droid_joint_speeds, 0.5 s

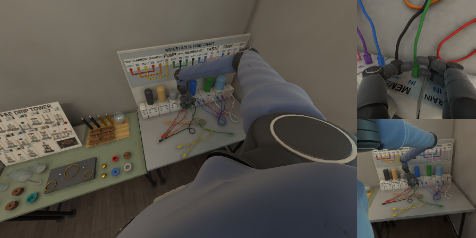R joints 76 53 -106 81 -73 -19 47, 737 -597 53, -4 -32 -95, 28 91 -32, 6, tips 0 -18 159, 15 6 160, -15 15 160. Torso joints 874. Base. Head -34 52. Camera 116 -50 903, 51 -35 -79, -57 -82 0

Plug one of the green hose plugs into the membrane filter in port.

[0.00, 0.03, 0.00, 0.06, -0.01, -0.02, 0.04, 0.86, 0.000, -0.044, 0.020, 0.000, 0.060, 0.014, 0.000, 0.039, 0.013, 0.000, 0.000, 0.000, 0.002, 0.00, 0.00]
